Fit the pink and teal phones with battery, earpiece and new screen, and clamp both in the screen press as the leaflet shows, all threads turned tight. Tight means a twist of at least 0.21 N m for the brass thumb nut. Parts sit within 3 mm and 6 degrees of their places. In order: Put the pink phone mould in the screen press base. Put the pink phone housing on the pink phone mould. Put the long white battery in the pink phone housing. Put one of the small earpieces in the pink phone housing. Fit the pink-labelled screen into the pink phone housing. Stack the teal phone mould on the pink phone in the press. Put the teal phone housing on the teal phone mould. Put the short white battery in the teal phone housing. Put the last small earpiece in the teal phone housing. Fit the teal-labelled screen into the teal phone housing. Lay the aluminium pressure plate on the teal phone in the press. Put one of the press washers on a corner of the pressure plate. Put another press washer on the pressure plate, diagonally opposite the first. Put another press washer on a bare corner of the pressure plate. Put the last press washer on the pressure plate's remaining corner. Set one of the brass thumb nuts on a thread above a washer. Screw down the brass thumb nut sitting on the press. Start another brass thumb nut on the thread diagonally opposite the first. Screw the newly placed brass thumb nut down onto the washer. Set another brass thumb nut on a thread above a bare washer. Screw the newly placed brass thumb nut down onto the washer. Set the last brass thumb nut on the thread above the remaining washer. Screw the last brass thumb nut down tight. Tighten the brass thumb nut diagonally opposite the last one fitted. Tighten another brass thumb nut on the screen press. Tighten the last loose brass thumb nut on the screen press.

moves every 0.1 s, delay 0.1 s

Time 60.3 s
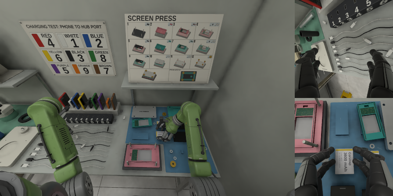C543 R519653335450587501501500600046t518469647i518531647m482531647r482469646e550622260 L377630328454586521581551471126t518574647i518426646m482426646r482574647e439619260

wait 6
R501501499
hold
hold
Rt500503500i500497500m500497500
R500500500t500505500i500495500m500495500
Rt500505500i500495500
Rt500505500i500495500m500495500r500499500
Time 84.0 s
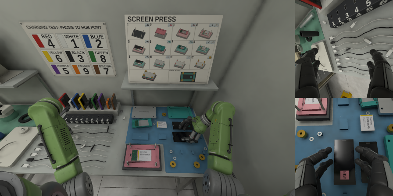C543 R555650333449586500501500600058t518463646i518537646m482538647r482462647e559614263 L377630328454586521581551471126t518574647i518426646m482426646r482574647e439620260

R500500499
hold
hold
R500502499
R500505499
R500507499501500500500
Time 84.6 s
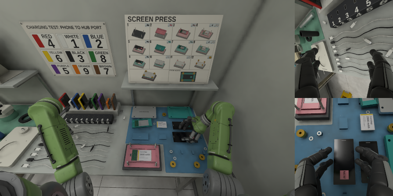C543 R555651333450587500501501600058t518463646i518537646m482538647r482462647e559615263 L377630328454586521581551471126t518574647i518426646m482426646r482574647e439620260

R500508499
R500508498
R500506499
hold
hold
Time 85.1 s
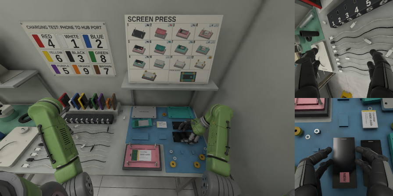C543 R554655333450586501501500600058t518463646i518537646m482538647r482462647e559618262 L377630328454586521581551471126t518574647i518426646m482426646r482574647e439620260

hold
Rt500505500i500495500m500495500
hold
Rt500505500m500495500
Rt500505500i500495500m500495500
Rm500495500
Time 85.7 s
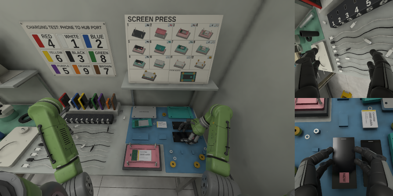C543 R555655333450587501501500600049t518468646i518533646m482535647r482462647e559618262 L377630328454586521581551471126t518574647i518426646m482426646r482574647e439620260

Rm500495500
Rm500497500r500503500
Rt500506499i500491498m500489498r500511499
Rt500513497i500482495m500480495r500521496
Rt500517495i500477493m500473492r500526494
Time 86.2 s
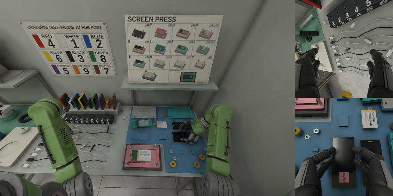C543 R555654333450587501501499600030t518476645i518522645m482533647r482465646e559618262 L377630328454586521581551471126t518574647i518426646m482426646r482574647e439620260

Rt500495501i500507502m500496500r500506500
Rm500495500r500507500
Rm500494499r500509500
Rm500493499r500509500
Rm500492499r500510500
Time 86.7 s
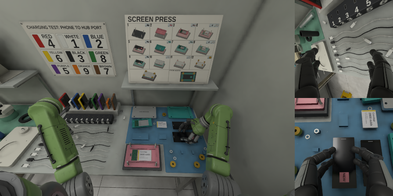C543 R555654333450587501501500600040t518472646i518528646m482534647r482466647e559618262 L377630328454586521581551471126t518574647i518426646m482426646r482574647e439620261

R500500499500500500500m500491499r500511499
R500497499m500490498r500512498
R495490500m500489498r500513498
R488482501500500502500m500487498
R477476501500500504500r500514497
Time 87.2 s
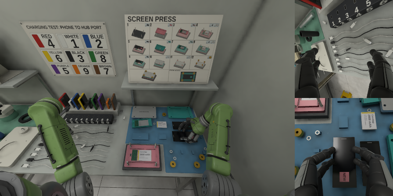C543 R552651333449586501501500600041t518472646i518529646m482534647r482467648e558615262 L377630328454586521581551471126t518574647i518426646m482426646r482574647e438620260

R465473500500500506500m500486497r500515497
R457471496501500506500m500485496r500515496e490495495
R455472489500500505500m500484496r500516496e489501490
R454475483500500504500m500483496r500517496e488505486
R454478478m500482496r500518495e489507483
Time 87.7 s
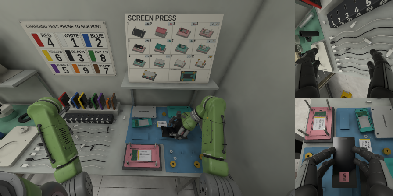C543 R531636329443582501502500600041t518472646i518529646m482534647r482467648e553612258 L377629328454586521581551471126t518574647i518426646m482426646r482574647e439620261

R455482473m500481495e489508480
R456485468m500480495r500519494e490507479
R457489466499499499500m500479495r500520494e492509479
R458495465499499498500m500478494r500521494
R458504467499499497500m500477494r500522494
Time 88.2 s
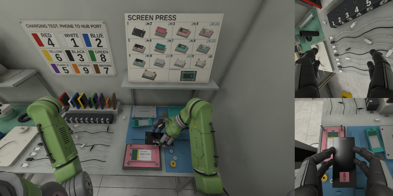C543 R508628314444583501501499600041t518472646i518529646m482534647r482467647e549616247 L377629328454586521581551471126t518574647i518426646m482426646r482574647e438619261

R458514471500499497500m500476494
R463524478500500497500m500475493r500523493
R471531487500500498500r500524493
R481529494m500474492r500525492
R491520498500500499500m500473492r500526492
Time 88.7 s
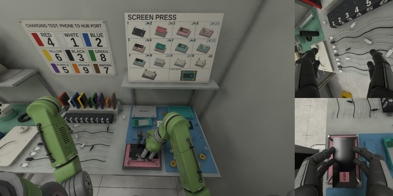C543 R490640304449586501501500600041t518472646i518529646m482534647r482467647e547627243 L377629328454586521581551471126t518574647i518426646m482426646r482574647e439619261

R498511499m500472492
R500505499m500471491r500527491
Rm500470491r500528491
R501500499m500469490r500529491
hold
Rm500468489r500530490
